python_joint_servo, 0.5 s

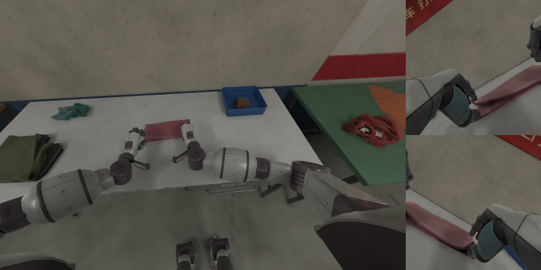R joints 50 30 -77 108 -41 -68 91, 658 43 838, 66 9 -74, 74 4 67, 22, tips 21 37 153, 30 80 155, 6 80 154. L joints 41 64 -70 116 -46 -55 113, 629 297 838, 67 -1 -74, -74 -4 -67, 22, tips 21 -37 153, 30 -80 154, 6 -79 154. Torso joints 521. Base. Head -6 54. Camera 157 -7 1485, 58 -6 -81, -10 -100 0
right.servo_j([0.868, 0.521, -1.348, 1.886, -0.711, -1.182, 1.583])
right.gripper.move(0.022)
right.move_thumb(0.021, 0.037, 0.153)
right.move_index(0.030, 0.080, 0.155)
right.move_middle(0.006, 0.080, 0.154)
left.servo_j([0.717, 1.124, -1.215, 2.023, -0.802, -0.958, 1.968])
left.gripper.move(0.022)
left.move_thumb(0.021, -0.037, 0.153)
left.move_index(0.030, -0.080, 0.154)
left.move_middle(0.006, -0.079, 0.154)
torso.move(0.521)
base.move(0.000, 0.000, 0.000)
head.move(-0.100, 0.951)

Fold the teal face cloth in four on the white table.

right.servo_j([0.855, 0.577, -1.361, 1.967, -0.700, -1.199, 1.577])
right.move_index(0.030, 0.079, 0.155)
right.move_middle(0.006, 0.079, 0.154)
left.servo_j([0.688, 1.183, -1.214, 2.069, -0.812, -0.949, 2.000])
left.move_index(0.030, -0.079, 0.154)
left.move_middle(0.006, -0.079, 0.155)
head.move(-0.097, 0.949)
